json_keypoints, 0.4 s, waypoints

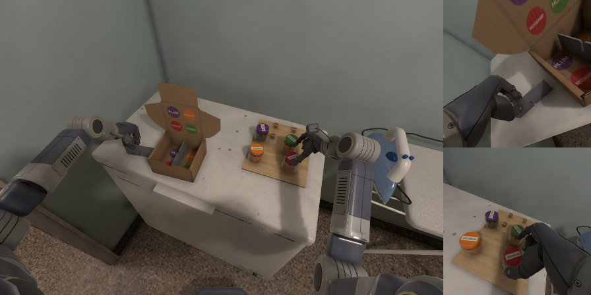R 565 -260 104, 13 41 -90, 95 -31 0, 48, tips 15 4 125, 15 90 125, 6 44 74, -10 41 66, -22 39 60. L 635 342 55, 3 8 -100, -94 33 0, 0, tips 15 -39 124, 23 -53 125, 6 -51 125, -9 -40 59, -21 -40 54. Base. Head 0 49. Camera 112 1 659, 65 0 -76, 0 -100 0
{"right": {"points": [549.6, -309.2, 212.4, 532.9, -249.6, 104.0, 597.8, -270.9, 103.9], "thumb": [14.9, 3.6, 124.6], "index": [14.9, 90.0, 125.4], "middle": [6.3, 43.8, 73.8], "ring": [-9.8, 40.6, 65.8], "little": [-21.5, 39.4, 59.6]}, "left": {"points": [631.4, 332.5, 174.1, 625.5, 345.5, 54.5, 644.4, 338.9, 54.5], "thumb": [15.0, -38.8, 123.9], "index": [23.0, -52.8, 125.2], "middle": [6.0, -50.5, 125.4], "ring": [-9.3, -39.7, 58.9], "little": [-21.2, -39.9, 53.6]}, "base": [0.0, 0.0, 0.000], "head": [0.001, 0.863]}

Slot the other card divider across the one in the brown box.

{"right": {"points": [549.6, -309.3, 212.8, 533.0, -249.7, 104.5, 597.7, -271.0, 104.3], "thumb": [15.5, 3.7, 124.7], "index": [14.8, 89.7, 125.3], "middle": [6.3, 43.8, 73.9], "ring": [-9.9, 40.4, 65.0], "little": [-20.9, 39.5, 59.0]}, "left": {"points": [631.7, 334.2, 216.5, 625.5, 347.3, 97.0, 645.2, 340.4, 97.0], "thumb": [17.0, -57.3, 116.5], "index": [21.5, -44.4, 122.0], "middle": [5.7, -41.3, 120.6], "ring": [-9.4, -39.7, 57.5], "little": [-21.3, -41.4, 50.9]}, "base": [0.3, -0.2, 0.000], "head": [0.010, 0.847]}
